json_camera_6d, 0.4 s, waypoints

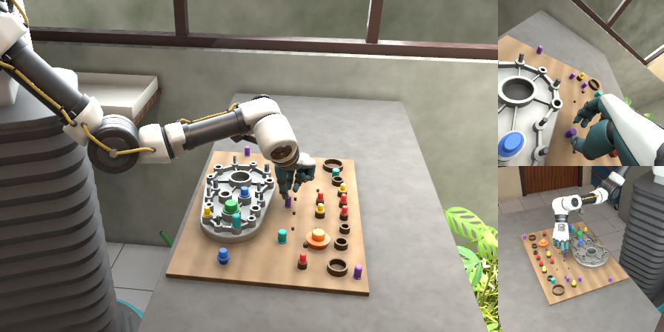R 94 57 1150, 1 84 54, 49 -47 73, 21, tips 15 29 124, 24 66 126, 6 65 125, -10 40 66, -21 39 59. Base. Camera 687, 0 -86 -50
{"arm": {"position": [0.094, 0.057, 1.150], "rotation": [-0.869, -0.256, 0.422, 0.494, -0.475, 0.729], "gripper": 0.021, "thumb": [0.015, 0.029, 0.124], "index": [0.024, 0.066, 0.126], "middle": [0.006, 0.065, 0.125], "ring": [-0.010, 0.040, 0.066], "little": [-0.021, 0.039, 0.059]}, "base": [0.000, 0.000, 0.000]}

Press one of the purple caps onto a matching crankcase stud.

{"arm": {"position": [0.093, 0.063, 1.154], "rotation": [-0.867, -0.254, 0.428, 0.497, -0.478, 0.724], "gripper": 0.023, "thumb": [0.015, 0.028, 0.124], "index": [0.024, 0.066, 0.126], "middle": [0.006, 0.066, 0.125], "ring": [-0.010, 0.040, 0.066], "little": [-0.021, 0.039, 0.059]}, "base": [0.000, 0.000, 0.000]}
